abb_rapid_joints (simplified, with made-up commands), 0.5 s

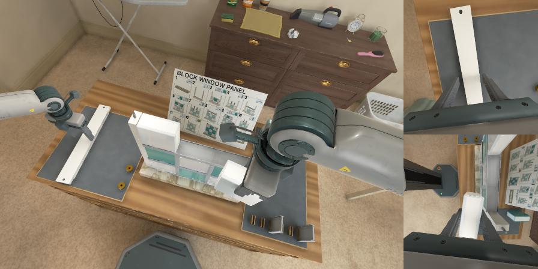R joints 128 41 -98 127 -58 88 1, 421 -168 420, 0 -1 -100, 99 -15 0, 50. L joints 91 69 -115 101 -95 66 -143, 532 495 63, 0 1 -100, 8 -100 -1, 69. Torso joints 795. Base. Camera 257 -59 878, 49 5 -87, 27 -96 10
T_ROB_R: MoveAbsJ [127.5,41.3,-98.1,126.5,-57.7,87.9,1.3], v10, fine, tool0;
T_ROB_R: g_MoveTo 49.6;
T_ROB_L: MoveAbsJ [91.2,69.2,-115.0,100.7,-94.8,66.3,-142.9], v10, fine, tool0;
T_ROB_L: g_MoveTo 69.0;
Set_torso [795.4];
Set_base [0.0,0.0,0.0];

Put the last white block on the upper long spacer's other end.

T_ROB_R: MoveAbsJ [121.0,33.9,-97.7,112.6,-62.9,89.9,-14.2], v200, fine, tool0;
T_ROB_R: g_MoveTo 39.5;
T_ROB_L: MoveAbsJ [91.2,69.3,-115.0,100.9,-94.9,66.4,-142.8], v10, fine, tool0;
Set_base [0.0,0.1,0.0];
